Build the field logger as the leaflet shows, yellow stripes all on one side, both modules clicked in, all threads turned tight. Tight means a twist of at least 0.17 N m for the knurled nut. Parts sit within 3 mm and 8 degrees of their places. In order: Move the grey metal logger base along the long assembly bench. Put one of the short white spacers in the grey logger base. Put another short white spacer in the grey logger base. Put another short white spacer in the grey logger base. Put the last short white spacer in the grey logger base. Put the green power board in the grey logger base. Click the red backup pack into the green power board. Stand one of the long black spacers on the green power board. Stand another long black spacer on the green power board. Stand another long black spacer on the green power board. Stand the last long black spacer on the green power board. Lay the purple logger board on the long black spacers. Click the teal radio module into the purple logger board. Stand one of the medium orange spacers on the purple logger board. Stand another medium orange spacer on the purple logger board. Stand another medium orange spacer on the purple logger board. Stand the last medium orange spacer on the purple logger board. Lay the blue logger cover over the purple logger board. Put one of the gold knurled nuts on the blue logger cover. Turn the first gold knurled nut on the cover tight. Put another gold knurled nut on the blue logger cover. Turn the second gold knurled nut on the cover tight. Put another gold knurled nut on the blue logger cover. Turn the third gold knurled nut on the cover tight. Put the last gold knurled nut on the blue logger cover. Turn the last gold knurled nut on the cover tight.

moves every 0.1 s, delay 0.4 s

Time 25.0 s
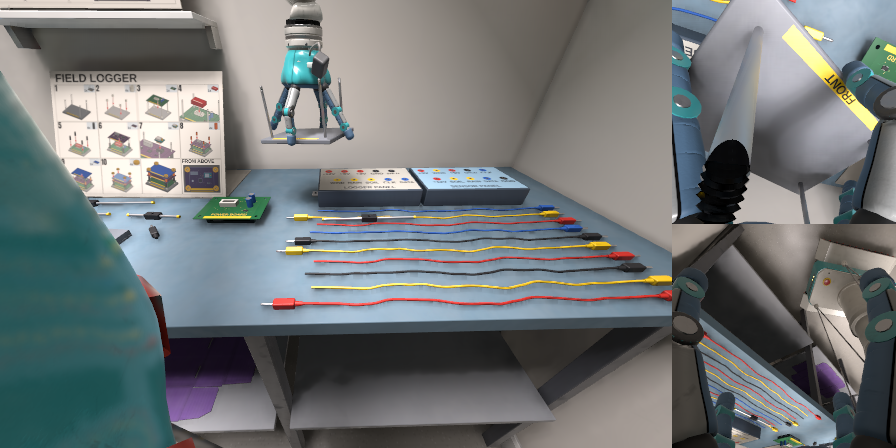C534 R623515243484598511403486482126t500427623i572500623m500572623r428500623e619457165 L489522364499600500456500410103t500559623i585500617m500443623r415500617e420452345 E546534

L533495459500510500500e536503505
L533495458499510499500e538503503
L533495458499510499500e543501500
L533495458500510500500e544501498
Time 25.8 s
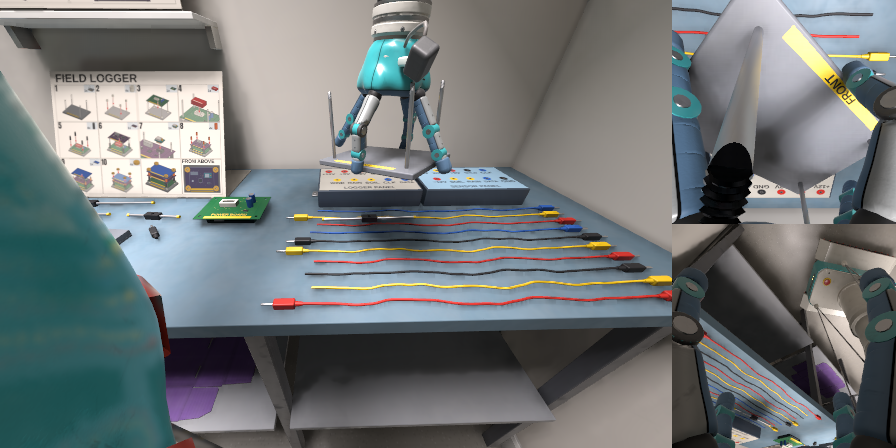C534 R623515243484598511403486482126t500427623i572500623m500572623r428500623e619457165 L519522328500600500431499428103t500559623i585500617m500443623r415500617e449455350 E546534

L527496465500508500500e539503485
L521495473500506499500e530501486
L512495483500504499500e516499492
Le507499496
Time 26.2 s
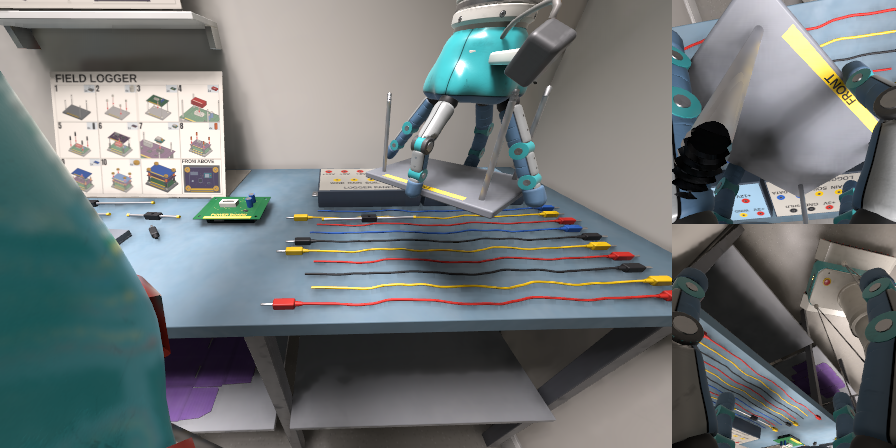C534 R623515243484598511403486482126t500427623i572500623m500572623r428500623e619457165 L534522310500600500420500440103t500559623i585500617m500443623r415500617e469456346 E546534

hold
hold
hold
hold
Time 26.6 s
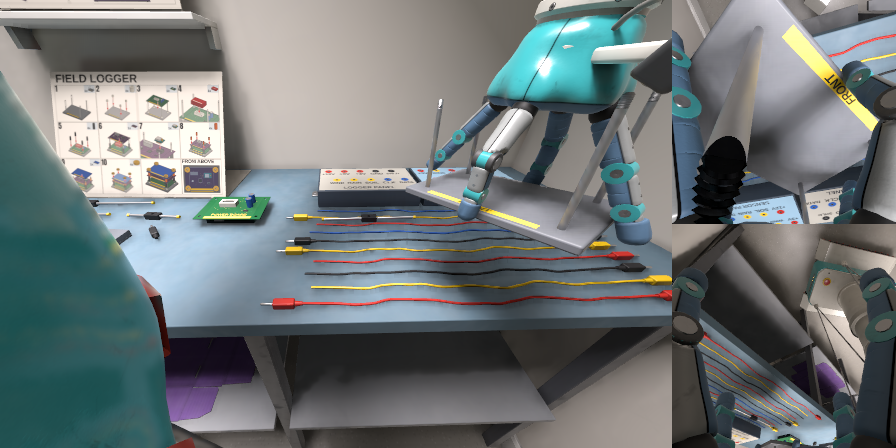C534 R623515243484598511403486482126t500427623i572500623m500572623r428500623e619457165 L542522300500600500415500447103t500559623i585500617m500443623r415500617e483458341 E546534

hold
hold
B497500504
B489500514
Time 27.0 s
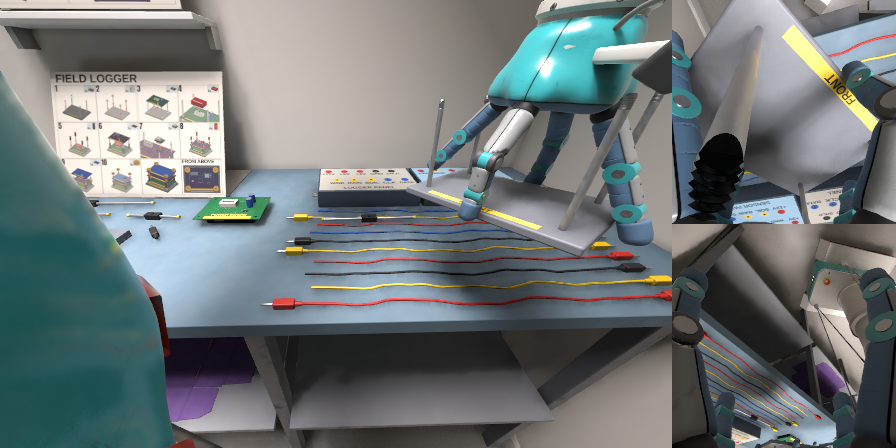C534 R623515243484598511403486482126t500427623i572500623m500572623r428500623e619457165 L542522300500600500415500447103t500559623i585500617m500443623r415500617e483457341 E546534

R497497497 B478500530
R496496497 L495494496 B468499546
B459500560
R498498500 L498495499 B453501569
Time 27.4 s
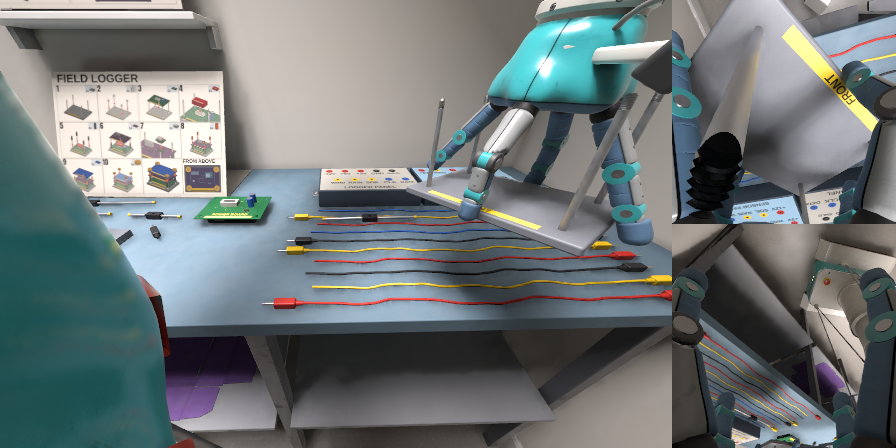C534 R623515243484598511403486482126t500427623i572500623m500572623r428500623e618457164 L542523300500600499415500447103t500559623i585500617m500443623r415500617e483457341 E546534

R499499500 B450501580
L499495500 B449502587
B452503587
L500496500 B458505583
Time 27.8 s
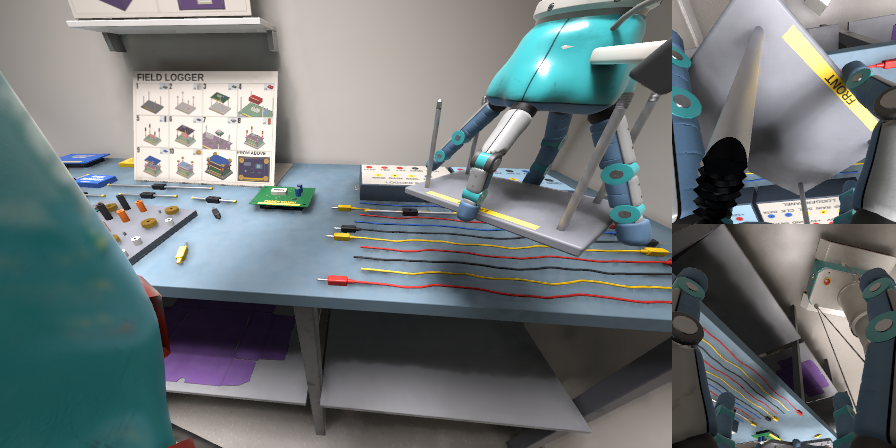C534 R623515243484598511403486482126t500427623i572500623m500572623r428500623e620457164 L542522300500600499415500447103t500559623i585500617m500443623r415500617e486457343 E546534

B465506575
B474507563
B486509546
R501500500 L502496501 B498510535
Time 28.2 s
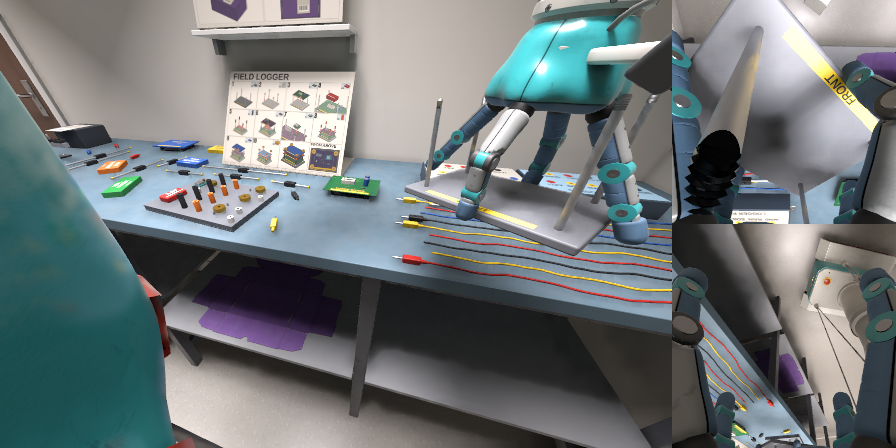C534 R623515244484598511403487482126t500427623i572500623m500572623r428500623e620457165 L542522301500600500415500447103t500559623i585500617m500443623r415500617e487458343 E546534

Lt500464495m500553486 B510511530
B522512529
B532512528
B540513535
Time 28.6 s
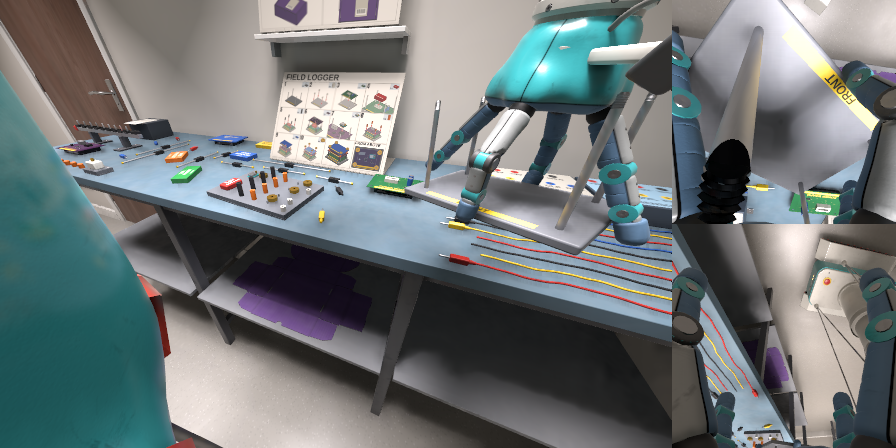C534 R623515243484598511403487482126t500427623i572500623m500572623r428500623e618457164 L542522301500600500415500447103t500559623i585500617m500443623r415500617e485458341 E546534

B545514544
B546516547
L499496500 B545517544
B541519535
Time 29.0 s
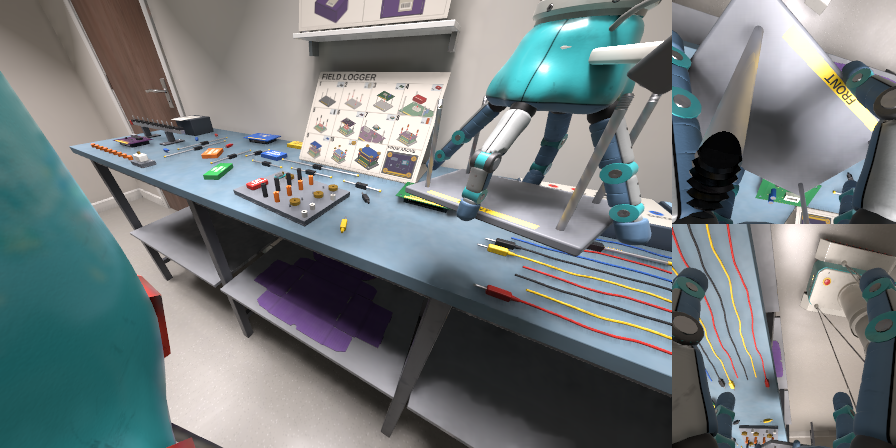C534 R623515243484598511403486482126t500427623i572500623m500572623r428500623e616457161 L542522301500600500415500447103t500559623i585500617m500443623r415500617e483458340 E546534

B533521524
B523522510
R497496496 L497494497501500500500 B512524494
R497496495
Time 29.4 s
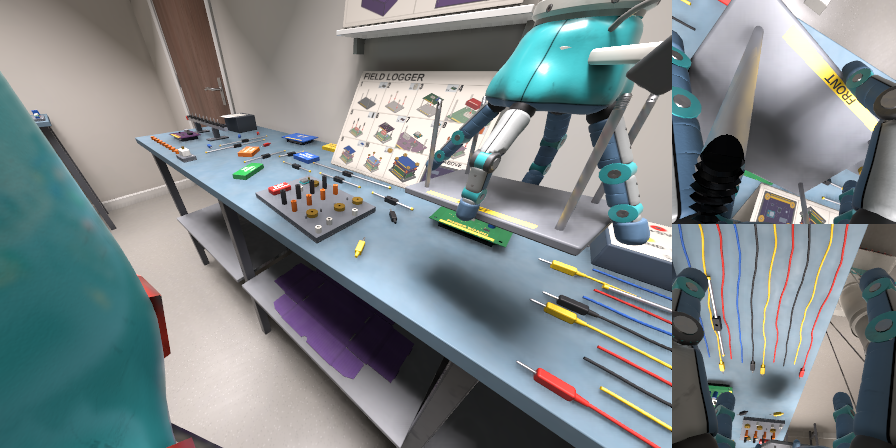C534 R623515243484598511403486482126t500427623i572500623m500572623r428500623e616457161 L542522301500600499415500447103t500559623i585500617m500443623r415500617e483458339 E546534

R498497494 L499493495
hold
hold
L499497502
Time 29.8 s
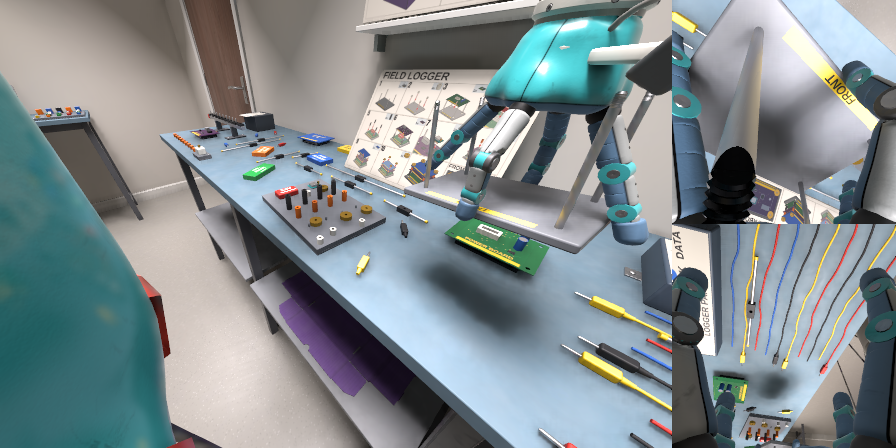C535 R622515243484598510403486482126t500427623i572500623m500572623r428500623e619457166 L541523301500600500415500447103t500559623i585500617m500443623r415500617e480457340 E546534

hold
hold
hold
hold
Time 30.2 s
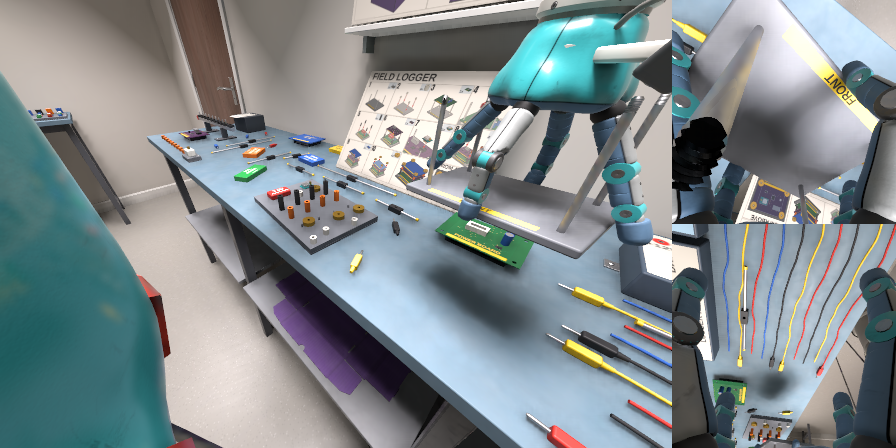C534 R623515243484598511403486482126t500427623i572500623m500572623r428500623e618457164 L542522300500600500415500447103t500559623i585500617m500443623r415500617e483457340 E546534

R500499500
B500500500 E492500
E469500
E436500
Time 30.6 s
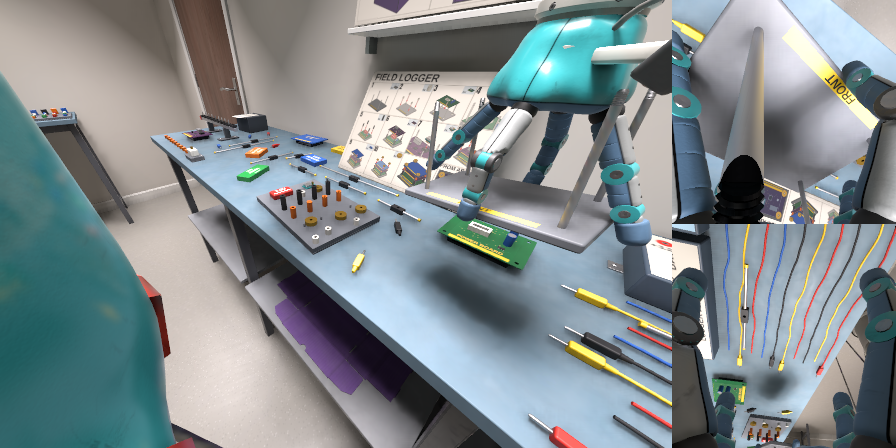C534 R623515243484598511403486482126t500427623i572500623m500572623r428500623e619457165 L542522300500600500415500447103t500559623i585500617m500443623r415500617e483457341 E546534

E404500
E382500
E377500
E388500
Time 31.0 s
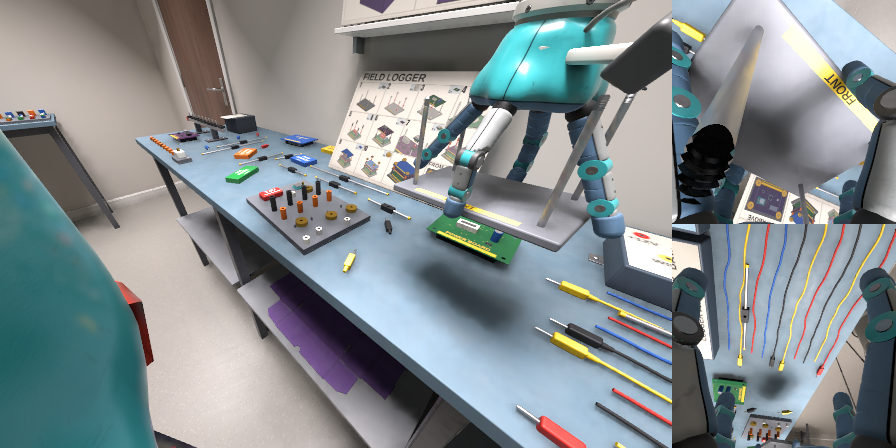C534 R621515252483598510404486475126t500427623i572500623m500572623r428500623e623457174 L536522303500600500419500441103t500559623i585500617m500443623r415500617e475457339 E542534

E415500
R500498498
hold
hold
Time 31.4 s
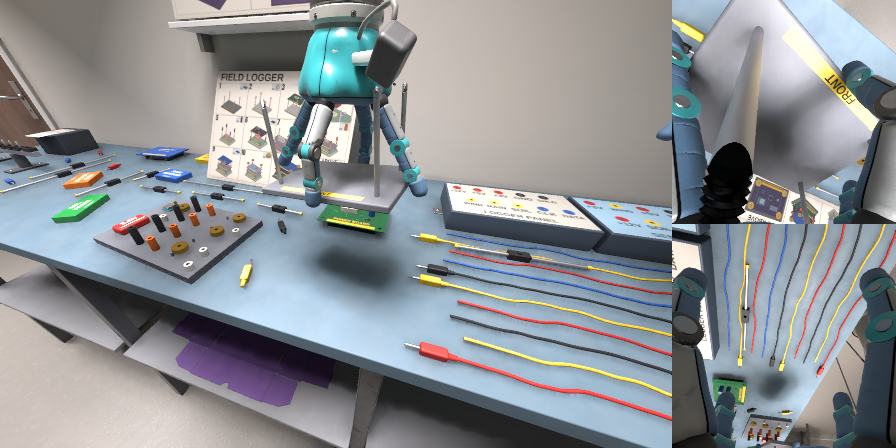C534 R596515307481598501428486432126t500427623i572500623m500572623r428500623e634457238 L497522312500600500457500410103t500559623i585500617m500443623r415500617e425457314 E513534

hold
hold
hold
hold
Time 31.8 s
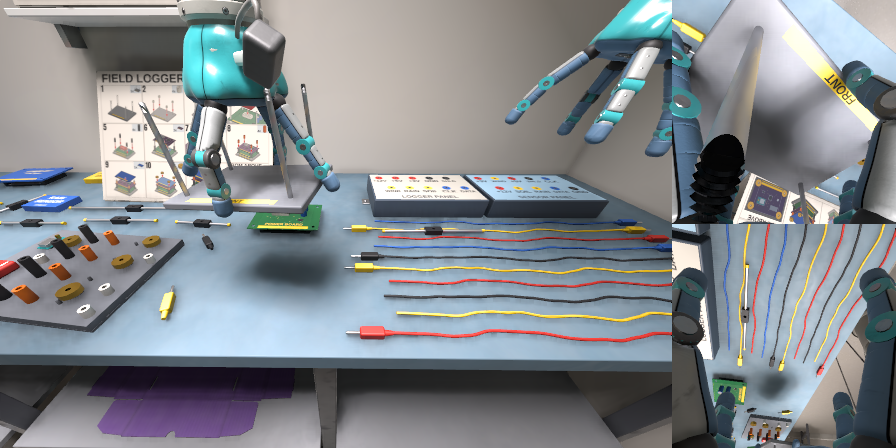C534 R576515326481598496445486418126t500427623i572500623m500572623r428500623e629457268 L478522309500600500478500402103t500559623i585500617m500443623r415500617e408457295 E500534

L499507499
L498521501
L497533502
L496537503
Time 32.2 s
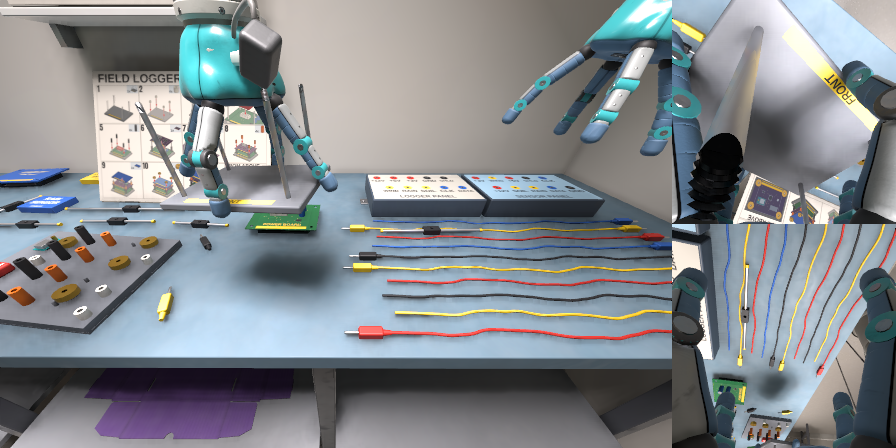C534 R575515327481598496445486418126t500427623i572500623m500572623r428500623e629457269 L478522309500600500478500402103t500559623i585500617m500443623r415500617e408457295 E500534

L497537501
L498533500
L499529499
L500526498
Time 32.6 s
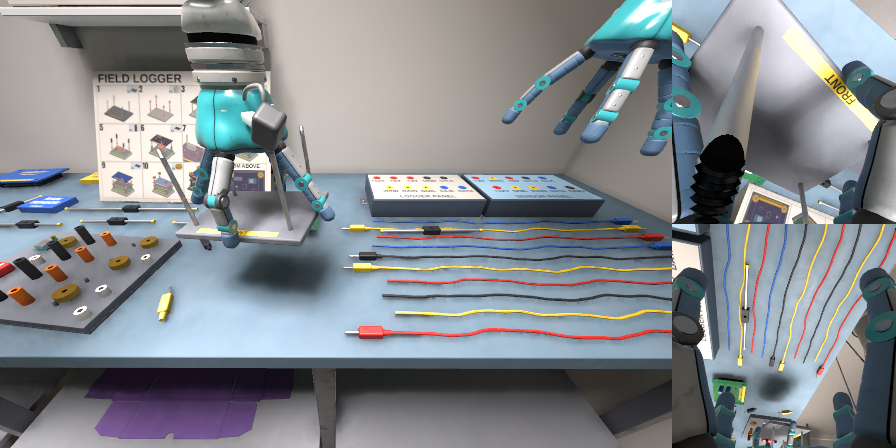C534 R575515327481598496445486418126t500427623i572500623m500572623r428500623e629457269 L477535310500600500479500402103t500559623i585500617m500443623r415500617e408463295 E500534

L500520499
L500515499
L500509499
L500504499
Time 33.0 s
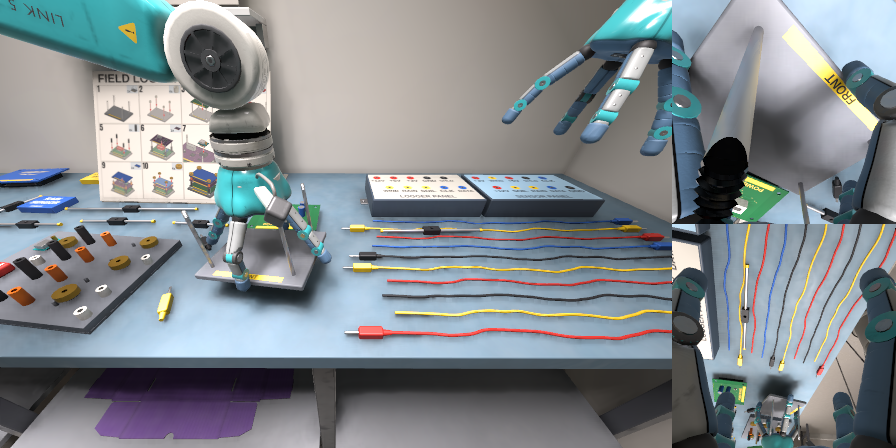C534 R575515326481598496445486418126t500427623i572500623m500572623r428500623e629457269 L476551311500600500479500402103t500559623i585500617m500443623r415500617e409474296 E500534

L500502498
L500505498t500473499m500542493
Lt500491501m500515501
Lt500501500m500499500
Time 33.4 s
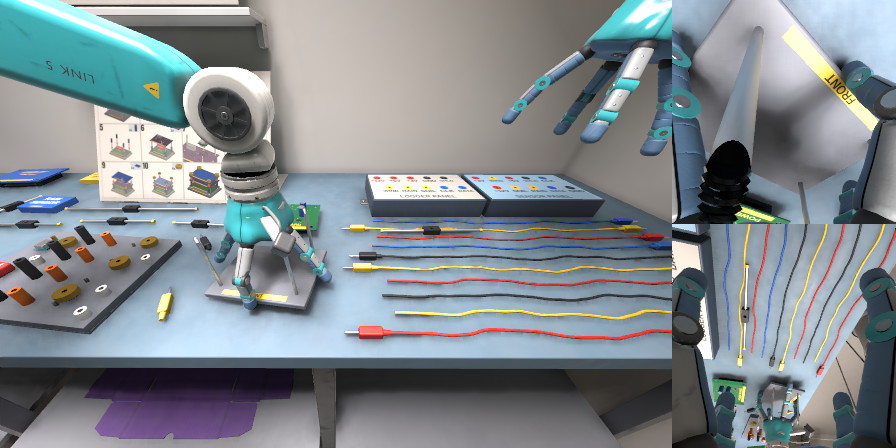C534 R575515327481598496445486418126t500427623i572500623m500572623r428500623e629457269 L476559311500600500479500402103t500559623i585500617m500443623r415500617e410479295 E500534

Lt500502500m500498500
L500498499t500503500m500497500
Lt500503500m500496500
Lt500510499i505500496m500488500r495500496
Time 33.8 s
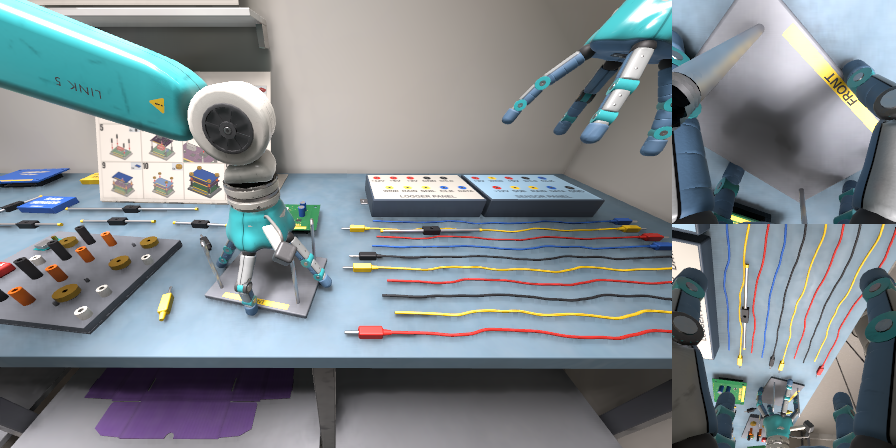C534 R575515327481598496445486418126t500427623i572500623m500572623r428500623e629457269 L476562311500600500479500402105t500560623i585500617m500442623r415500617e411481295 E500534

Lt500510499i506500496r494500496
Lt500507500
Li507500494r493500494
Lt500499501i506500495r494500495
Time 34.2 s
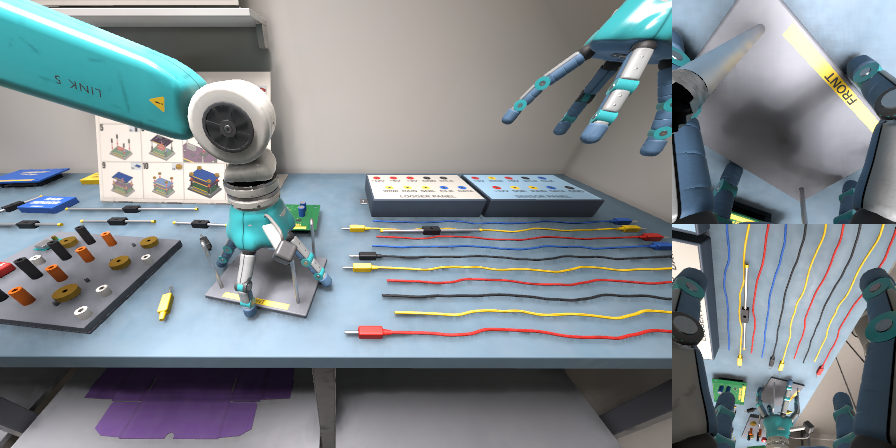C534 R575515327481598496445486418126t500427623i572500623m500572623r428500623e629457269 L476561311500600500479500402113t500564623i585500617m500438623r415500617e411481295 E500534

hold
Li503500497r497500497
hold
hold
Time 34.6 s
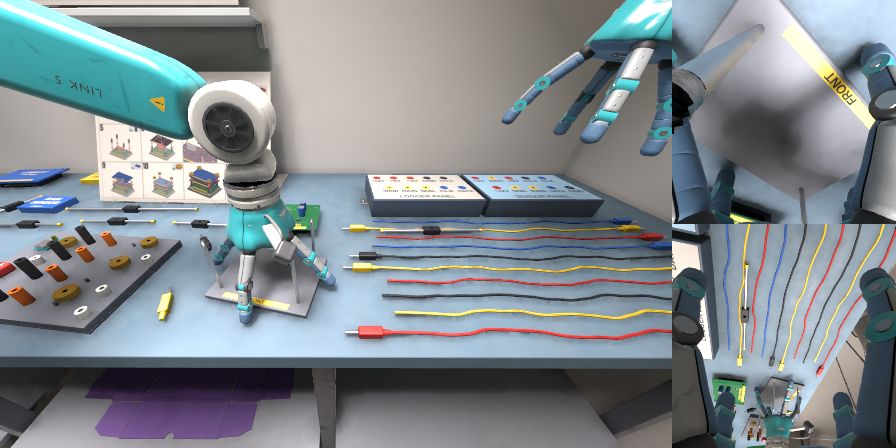C534 R575515327481598496445486418126t500427623i572500623m500572623r428500623e629457269 L476561311500600500479500402126t500573623i592500612m500428623r408500612e411481295 E500534

L500488499
L500477499
L500467499
L500461499
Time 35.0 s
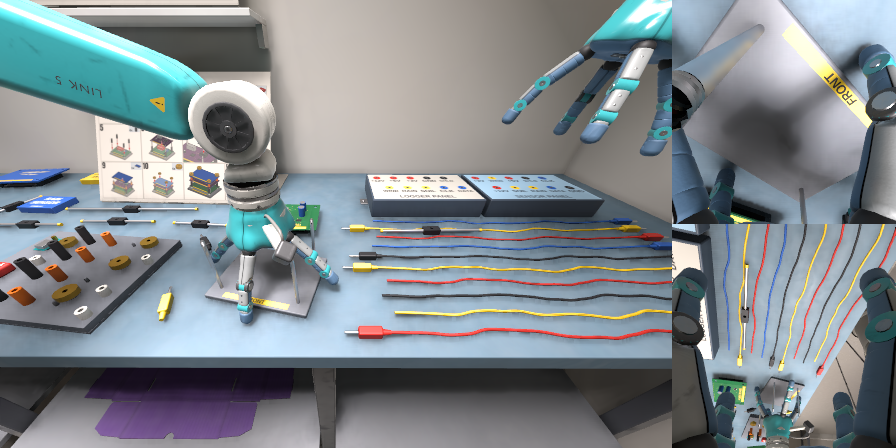C534 R575515327481598496445486418126t500427623i572500623m500572623r428500623e629457269 L476561311500600500479500402126t500572623i595500609m500428623r405500609e411481295 E500534

L500457499
L500458499
L500465500
L500475500
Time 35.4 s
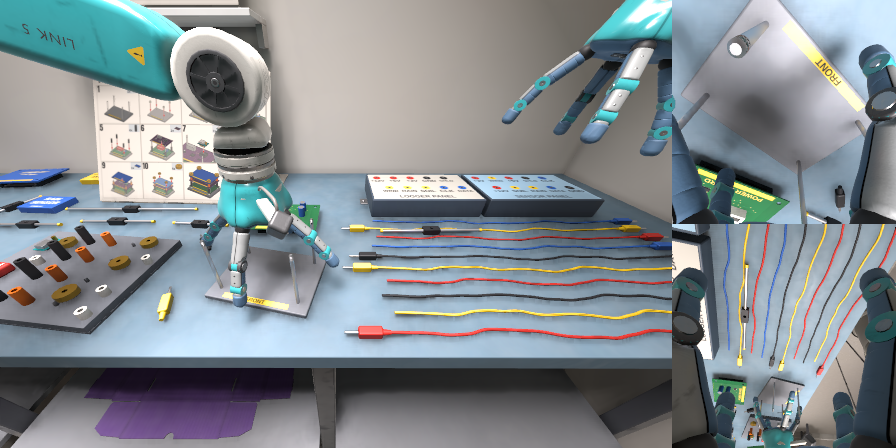C534 R575515327481598496445486418126t500427623i572500623m500572623r428500623e629457269 L476551311500600500479500402126t500572623i596500608m500428623r404500608e409476296 E500534

L500486499
hold
hold
hold
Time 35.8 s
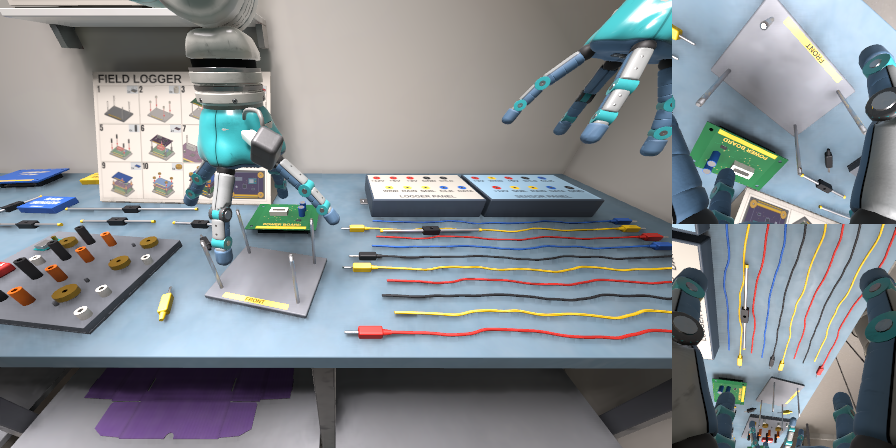C534 R575515327481598496445486418126t500427623i572500623m500572623r428500623e628457269 L476535311500600500479500402126t500572623i596500608m500428623r404500608e407466295 E500534

hold
hold
hold
L501500500
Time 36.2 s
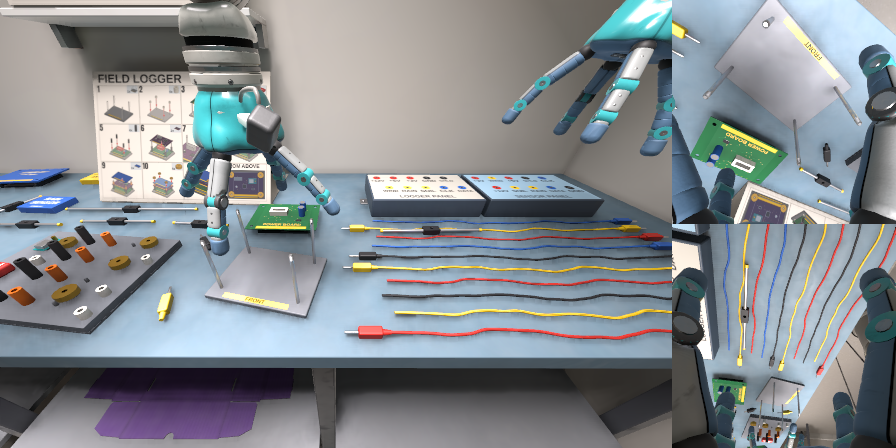C534 R575515327481598496445486418126t500427623i572500623m500572623r428500623e629457269 L476533311500600500479500402126t500572623i596500608m500428623r404500608e407464295 E500534

hold
L500499499
hold
hold
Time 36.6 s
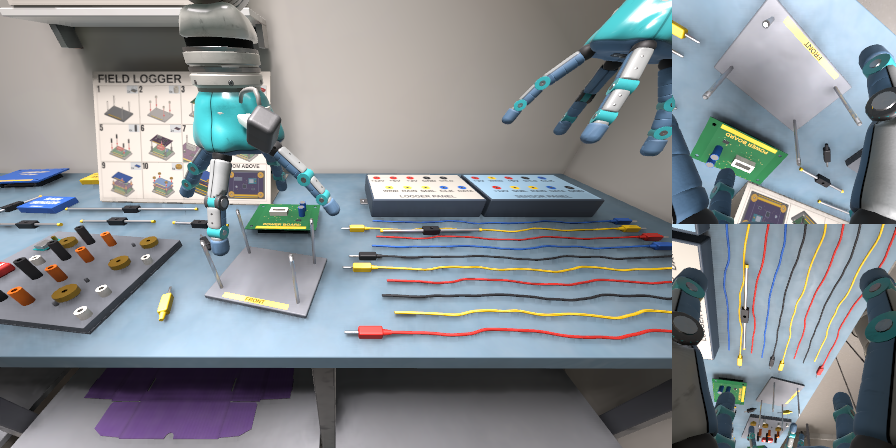C534 R575515327481598496445486418126t500427623i572500623m500572623r428500623e629457269 L476533311500600500479500402126t500572623i596500608m500428623r404500608e407464295 E500534

Li497500503r503500503
Li490500508r510500508
Lt500501500i482500512r518500512
Li479500512m500499500r521500512
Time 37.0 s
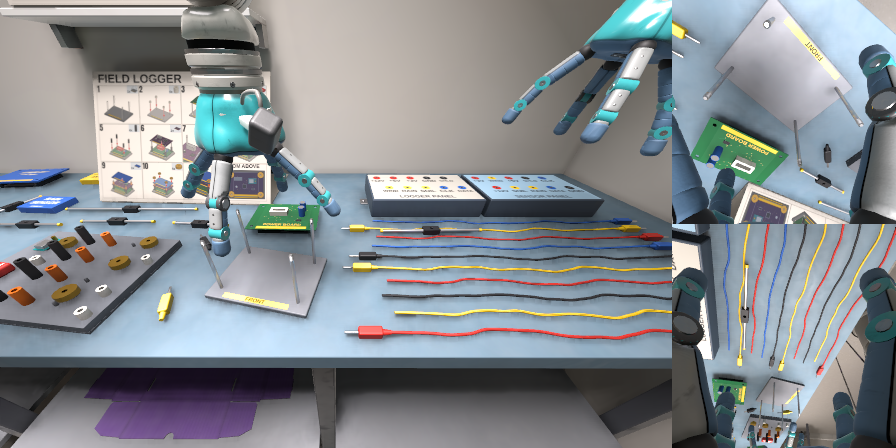C534 R575515327481598496445486418126t500427623i572500623m500572623r428500623e629457269 L476533311500600500479500402126t500572623i596500608m500428623r404500608e407464295 E500534

Lr516500509
hold
hold
Li499500501
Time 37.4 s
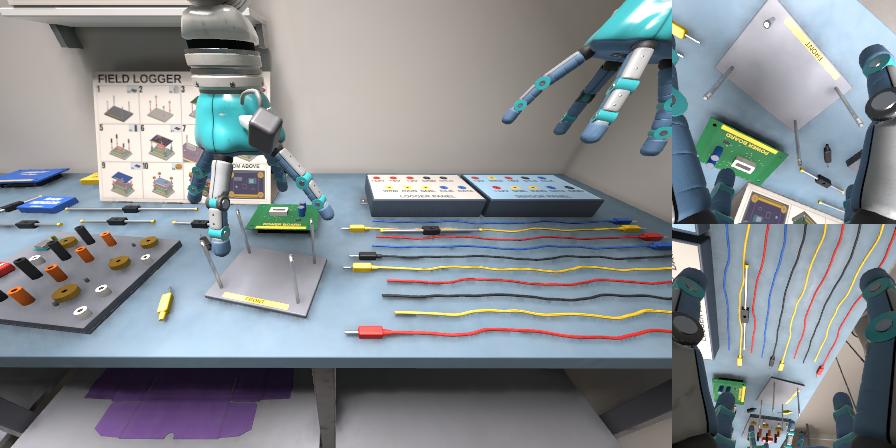C534 R575515327481598496445486418126t500427623i572500623m500572623r428500623e629457269 L476533311500600500479500402126t500572623i585500617m500428623r415500617e407464295 E500534

L499498499500499500500t500496500i494500501m500505500r505500500
L494498500500496500500t500488500i486500501m500513501r512500500
L489499500500492500500m500512500
L485499501500489500500t500490500i489500500m500511500r510500500e489497496
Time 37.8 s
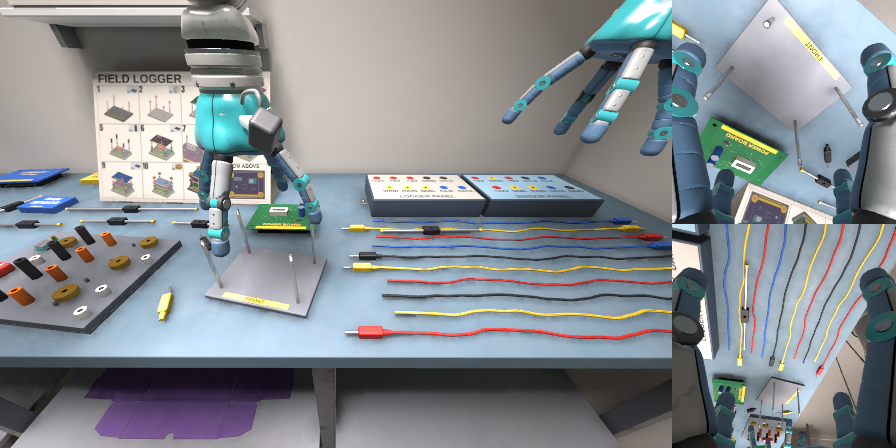C534 R575515327481598496445486418126t500427623i572500623m500572623r428500623e629457269 L476533311500600500479500402126t500573623i573500622m500427623r427500623e407464295 E500534

L483499501500487500500t500493499i490500499m500510499r510500499e485495494
L482498501501487500500t500494500i489500500m500511500r511500500
L483498501500487500500t500495500i489500500m500511500r511500500
L483498502500487500500t500494500i488500500m500512500r512500500
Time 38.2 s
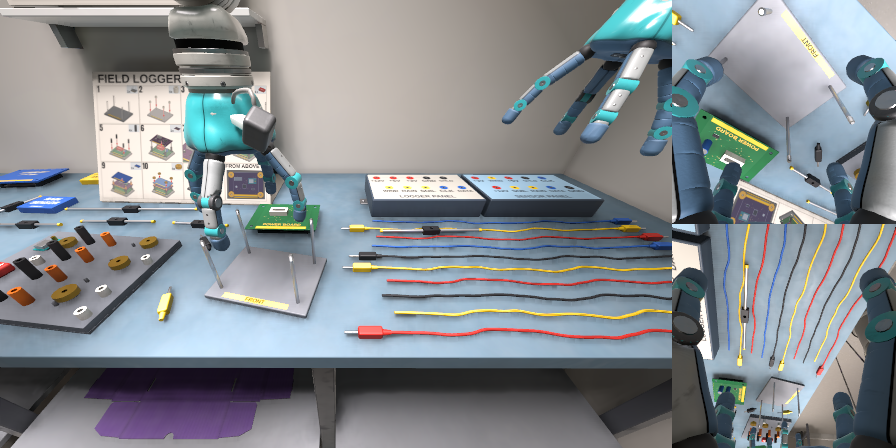C534 R575515327481598496445486418126t500427623i572500623m500572623r428500623e629457269 L473533311500600500487500401110t500562624i561500624m500439624r438500624e405464295 E500534

L482499501500487500500t500493500i488500500m500512500r511500500
L482499501500487500500t500492500i488500500m500512500r511500500
L482499501500487500500t500492500i488500500m500512500r512500500
L482499501500487500500t500491500i488500500m500512500r512500500
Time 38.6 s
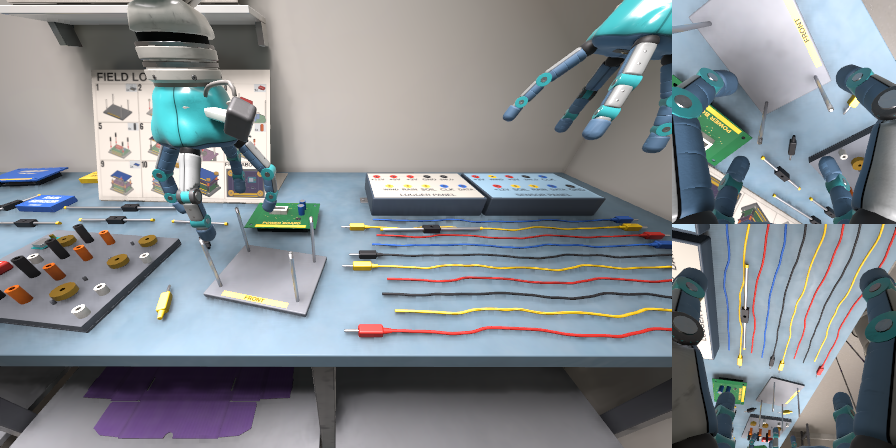C534 R575514327481598496445486418126t500427623i572500623m500572623r428500623e628457269 L465532312500600500507500400091t500555623i549500623m500450623r450500623e399462292 E500534

L482498501500487500500t500491500i488500500m500512500r512500500
L482498501500487500500t500488500i487500500m500513500r513500500
L483499501500487500500t500488500i487500500m500513500r513500500
L483499502500487500500t500487500i494500500m500506500r511500500
